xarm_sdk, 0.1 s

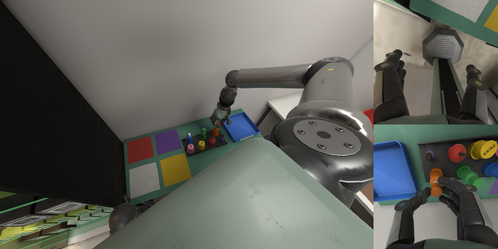R 403 -476 135, 1 1 -100, 27 96 1, 18, tips 0 -17 145, 23 13 146, 0 18 147, -23 13 146. L 211 105 102, 0 0 -100, 0 -100 0, 126, tips 0 76 145, 23 -74 147, 0 -74 147, -23 -74 147. Base. Camera 107 -47 807, 48 -32 -82, -55 -83 0
right.set_servo_cartesian([403.2, -476.2, 134.8, 179.6, 0.2, 164.5])
right.set_gripper_position(121)
right.move_thumb(0.0, -17.2, 144.8)
right.move_index(23.0, 13.0, 145.9)
right.move_middle(0.0, 18.4, 147.3)
right.move_ring(-23.0, 13.2, 145.9)
left.set_servo_cartesian([210.9, 105.3, 101.9, -179.8, -0.1, 0.0])
left.set_gripper_position(850)
left.move_thumb(0.0, 75.7, 144.9)
left.move_index(23.0, -74.1, 146.5)
left.move_middle(0.0, -74.1, 146.5)
left.move_ring(-23.0, -74.1, 146.5)
base.move(0.0, 0.0, 0.0)

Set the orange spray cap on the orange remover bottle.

right.set_servo_cartesian([403.4, -475.4, 133.4, 178.9, 0.0, 164.5])
right.set_gripper_position(21)
right.move_thumb(0.0, -16.3, 143.8)
right.move_index(23.0, 14.8, 146.0)
right.move_middle(0.0, 12.8, 145.2)
right.move_ring(-23.0, 14.6, 145.9)
left.set_servo_cartesian([211.0, 105.4, 101.9, -179.9, 0.0, 0.0])
